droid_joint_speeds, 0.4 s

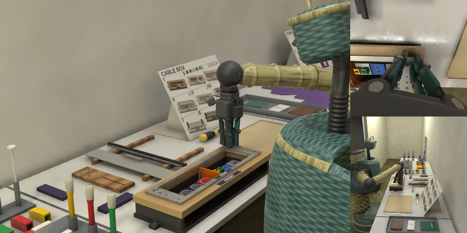R joints 104 50 96 124 107 99 -105, 571 -147 97, -1 0 -100, 1 -100 0, 17. Torso joints 367. Base. Camera -621 964 698, 77 -57 -30, -60 -80 -2

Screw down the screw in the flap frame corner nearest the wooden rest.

[-0.12, -0.04, 0.14, 0.01, -0.04, 0.08, -1.78, 1.00, -0.001, 0.000, 0.000, 0.000]
